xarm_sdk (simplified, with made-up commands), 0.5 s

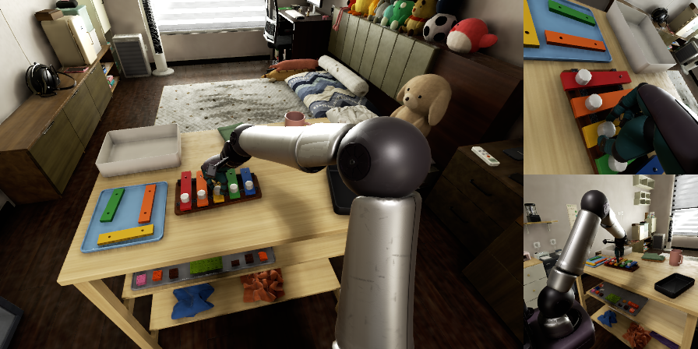R 580 260 66, -1 -1 -100, 60 80 -1, 11, tips 15 28 124, 15 65 126, 6 44 74, -10 40 66, -22 39 59. Camera 25 151 612, 75 -4 -67, -5 -100 0
arm.set_servo_cartesian([579.8, 259.8, 66.4, -179.3, -0.3, 143.3])
arm.set_gripper_position(99)
arm.move_thumb(15.5, 28.1, 124.3)
arm.move_index(15.1, 64.8, 126.0)
arm.move_middle(6.1, 43.6, 74.3)
arm.move_ring(-9.6, 40.3, 66.1)
arm.move_little(-21.6, 38.8, 59.3)

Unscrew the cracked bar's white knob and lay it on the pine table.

arm.set_servo_cartesian([580.3, 259.2, 69.0, -179.6, -0.1, 177.5])
arm.set_gripper_position(0)
arm.move_thumb(16.4, 37.4, 121.5)
arm.move_index(17.1, 53.4, 122.5)
arm.move_middle(6.2, 43.7, 71.4)
arm.move_ring(-9.6, 40.3, 63.1)
arm.move_little(-20.6, 38.8, 56.3)
